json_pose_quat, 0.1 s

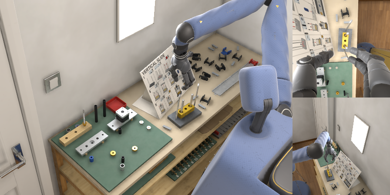R 586 -297 1114, -3 -16 -99, -100 9 2, 45, tips 0 -35 177, 15 33 178, -15 33 178. Base. Camera -219 916 2334, 47 -56 -68, -73 -69 6
{"arm": {"position": [0.586, -0.297, 1.114], "rotation": [0.065, 0.672, -0.736, 0.048], "gripper": 0.045, "thumb": [0.000, -0.035, 0.177], "index": [0.015, 0.033, 0.178], "middle": [-0.015, 0.033, 0.178]}, "base": [0.000, 0.000, 0.000]}

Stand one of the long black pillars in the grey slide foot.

{"arm": {"position": [0.622, -0.260, 1.128], "rotation": [0.059, 0.673, -0.736, 0.037], "gripper": 0.046, "index": [0.015, 0.032, 0.178], "middle": [-0.015, 0.032, 0.178]}}
